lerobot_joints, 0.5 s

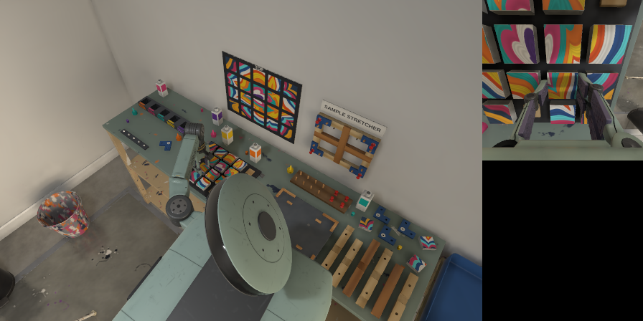R joints -93 97 85 70 86 97 120, 557 528 35, 0 0 -100, -99 14 0, 49. Torso joints 607. Base. Camera -84 -145 1162, 52 36 -77, 53 -85 -4
{"j1.pos": -93.1, "j2.pos": 96.7, "j3.pos": 84.6, "j4.pos": 69.9, "j5.pos": 85.6, "j6.pos": 97.4, "j7.pos": 120.4, "grip.pos": 41, "t1.pos": 607.5, "forward.pos": 0.0, "left.pos": 0.0, "turn_left.pos": 0.0}

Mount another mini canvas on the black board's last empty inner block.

{"j1.pos": -93.1, "j2.pos": 96.7, "j3.pos": 84.6, "j4.pos": 70.0, "j5.pos": 85.6, "j6.pos": 97.4, "j7.pos": 120.4, "grip.pos": 53, "t1.pos": 607.3, "forward.pos": 0.0, "left.pos": 0.2, "turn_left.pos": 0.0}
